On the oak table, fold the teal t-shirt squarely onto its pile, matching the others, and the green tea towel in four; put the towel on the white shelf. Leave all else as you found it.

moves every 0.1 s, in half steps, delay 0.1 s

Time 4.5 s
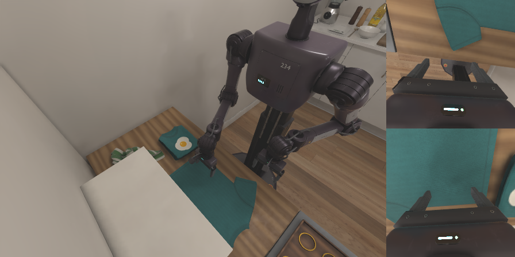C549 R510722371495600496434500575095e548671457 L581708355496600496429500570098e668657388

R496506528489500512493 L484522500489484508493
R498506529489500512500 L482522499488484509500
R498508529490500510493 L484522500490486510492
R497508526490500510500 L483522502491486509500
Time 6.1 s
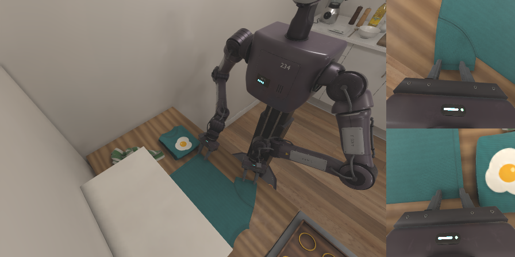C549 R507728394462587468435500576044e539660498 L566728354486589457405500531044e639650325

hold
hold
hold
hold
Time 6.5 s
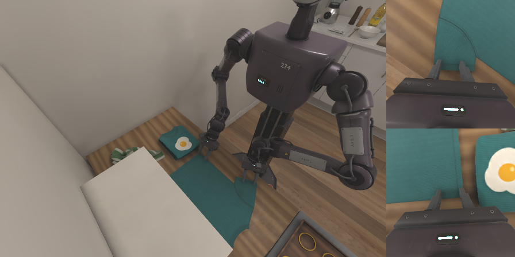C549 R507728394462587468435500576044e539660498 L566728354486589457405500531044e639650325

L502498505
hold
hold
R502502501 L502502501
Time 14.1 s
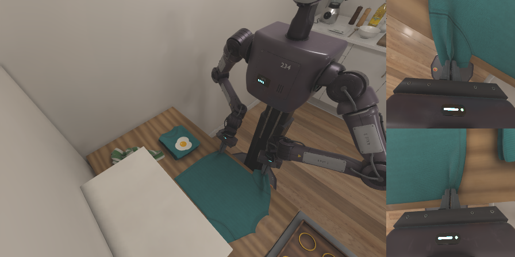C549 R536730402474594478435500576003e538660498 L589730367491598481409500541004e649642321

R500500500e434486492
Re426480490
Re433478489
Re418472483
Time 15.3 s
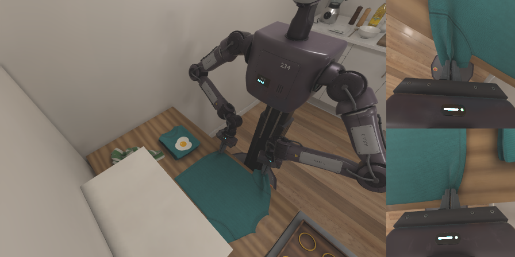C549 R535730402474594477435500576003e504647486 L589730367492598481409500541004e646642319

Re472488464
Re473486458
Re473484453
Re474484447
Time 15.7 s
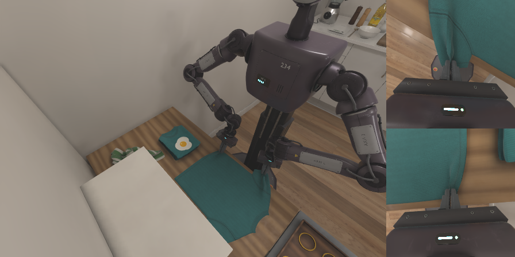C549 R536729402474594477435500576003e497644477 L589730367492598481409500541004e646642319

R501500503e475482446 L502498501500502500500
R501496503502500496500e489492469 L502492501500512500500
R502492501505500496500e504508500 L500484500500522500500
R501490503505502496500 L500478500500524500500
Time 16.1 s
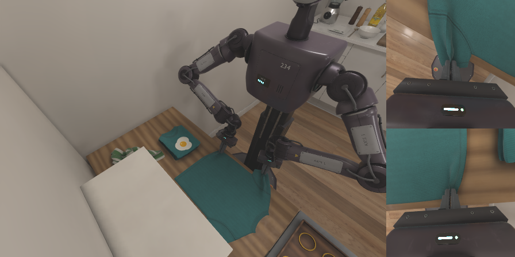C549 R536729402475594478434500575003e492640467 L589729367491598481410500544004e646642319

R499490502505502496500 L500476500500524500500
R500490500506500494500 L496474498500526500500
R498488499506500494500 L496472495500526500500e494482485
R496488498506500494500 L492470493500524500500
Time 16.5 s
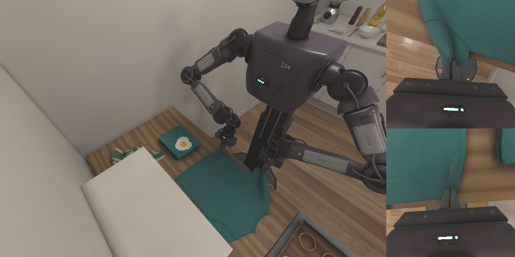C549 R536727402479596482435500576003e495643469 L589724367487598483420500561004e645637316

R495488497506500494500 L490470490500522500500
R493486496507500492500 L488470489500522500500
R495486497507500492500 L484468487500522500500
R494486494507500492500 L483468486500520500500
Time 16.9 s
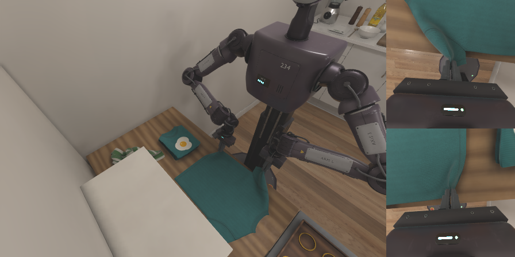C549 R534724401484598486435500576003e496645469 L586717364485598486433500574004e645634313

R490486493507500492500 L478470481498518499500
R489486492509500491500e487488473 L475470480498518499500
R489488492509500491500e482482470 L472472476500518500500
R487490491509500491500e482482474 L470474475500516500500
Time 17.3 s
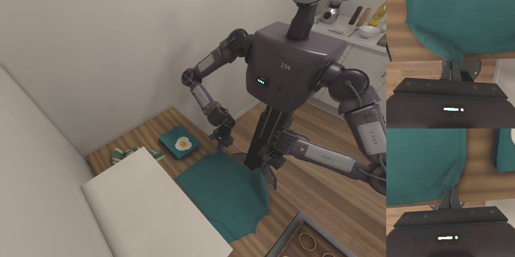C549 R532721399491599491435501576003e495644465 L581710360483598488444500583004e642632311

R487488491507500490500e486484479 L469476474500516500500
R487488491507500490500e486482479 L463480471500516500500
R485492490509500491500e487482477 L463484468501512498500e479476484
R483494489509500491500e488482475 L463486468502512496500e467472482
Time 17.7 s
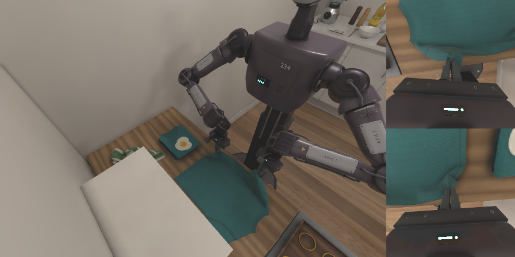C549 R529719397498600498435500576003e491640460 L574705353482598491455500589004e640629309

R483494489507500490500e489484478 L461490467503512495500e466472484
R483494489507500490500e491484479 L461496467504510493500e460476485
R484496487507500490500e493482476 L461500467503508490500e454478489
R483498489507500490500e494484474 L463504468503508490500e453478490
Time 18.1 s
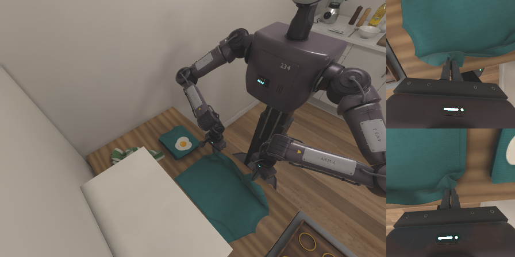C549 R525718394505600504435500576003e489636455 L565703346485599495463500593004e632623305

R483500489507500490500e495486475 L463506471503508490500e452480492
R485502490509500491500e496488473 L465510472503508490500e453480495
R487504491509500491500e499488472 L465516472503508490500e449480497
R487504491507500490500e498490474 L469520474503508490500e450480500
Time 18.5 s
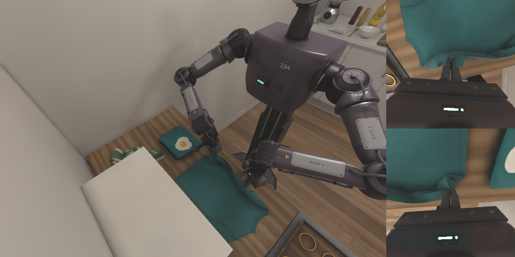C549 R521718391513599511435500576003e488633450 L556705339493600498468500595004e622618303

R489506492507500490500e499490472 L472520476504508488500e446484503
R490508493507500492500e502490471 L474522477502506488500e442488507
R490508493507500492500e502490471 L476522480503506486500e443496513
R491508495507500492500e504492472 L481524485503506486500e446504516
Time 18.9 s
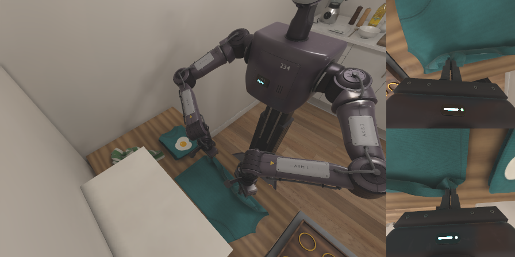C549 R519720388520597517435500576003e488631444 L550710333502600501473500596004e610614304

R494508494507500492500e504494472 L484526487503506486500e443502521
R495510497507500492500e505492471 L486526488504506484500e438496523
R496510498506500494500e506494472 L490526490504506484500e437500528
R496510498506500494500e508494473 L490524493502504483500e437504532
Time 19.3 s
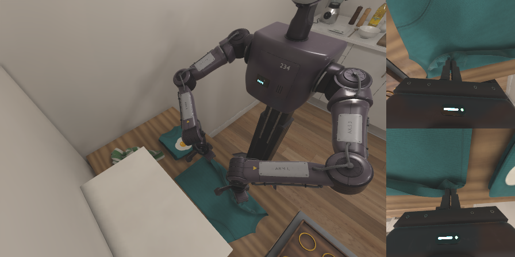C549 R517722387526594522435500576003e488629439 L545716329514599504478500598004e598614308

R498510499506500494500e508494473 L493524496503504481500e432504538
R499510502506500494500e508496473 L496524498503504481500e431502544
R499508502505500496500e509496475 L499522497503502481500e430506549
R500508500505500496500e510494473 L499518497502502479500
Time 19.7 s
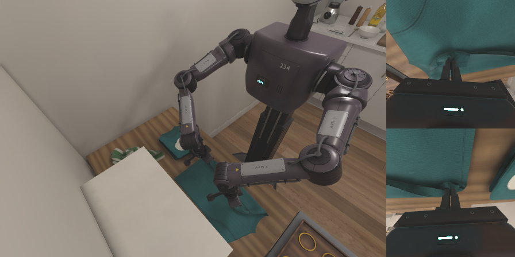C549 R516725387531592526435500576003e490628434 L543722328528596506481500598004e584614315

R502506501505500496500e510496473 L500514500502502479500
R502504501 L501508503502500488500
hold
hold
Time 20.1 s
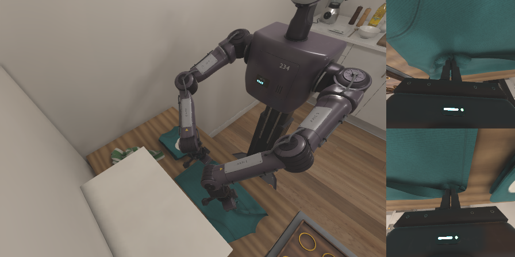C549 R515726386533590529435500576003e491627430 L543726327542591508481500598004e573618327

hold
hold
R501498503
L504498502
